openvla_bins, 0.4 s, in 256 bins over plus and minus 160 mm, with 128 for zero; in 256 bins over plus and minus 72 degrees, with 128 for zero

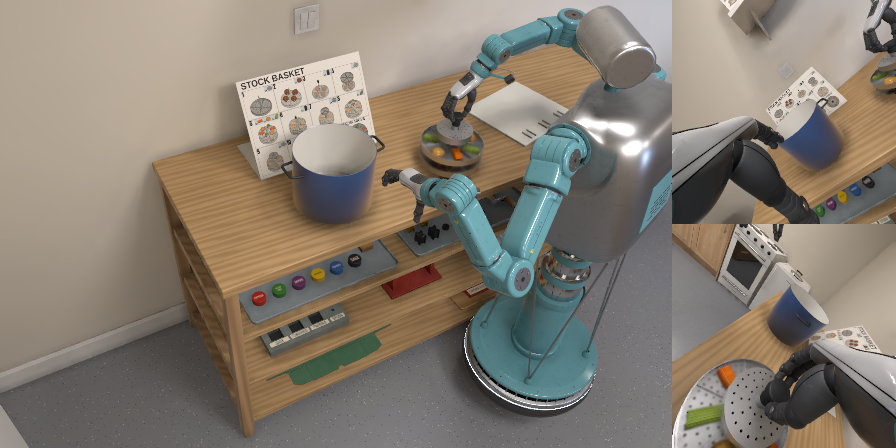R 373 -333 1935, -3 71 71, -92 26 -30, 30, tips 15 24 124, 24 69 125, 6 69 125. L 163 -60 1539, -23 47 85, 54 79 -28, 96, tips 15 12 123, 21 -106 124, 4 -106 125. Base. Camera 2128, 3 -71 -70

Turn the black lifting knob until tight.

128 128 128 126 182 181 39 128 131 127 127 126 128 128 127 127 128 128 128 128 128 128 255 128 128 128 128 128 128 128 128 128 128 128 128
